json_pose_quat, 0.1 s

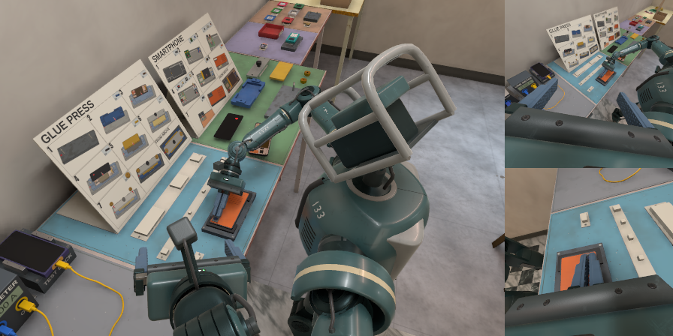R 420 -128 47, 5 81 -59, 100 -7 0, 4. L 293 314 492, 47 -72 -50, -87 -48 -12, 110. Base. Camera 138 585 932, 18 -72 -67, -96 -27 4
{"right": {"position": [0.420, -0.128, 0.047], "rotation": [0.310, -0.650, -0.609, -0.333], "gripper": 0.004}, "left": {"position": [0.293, 0.314, 0.492], "rotation": [0.205, 0.730, -0.467, 0.454], "gripper": 0.110}, "base": [0.000, 0.000, 0.000]}

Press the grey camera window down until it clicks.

{"right": {"position": [0.420, -0.128, 0.059], "rotation": [0.307, -0.651, -0.611, -0.329], "gripper": 0.007}}
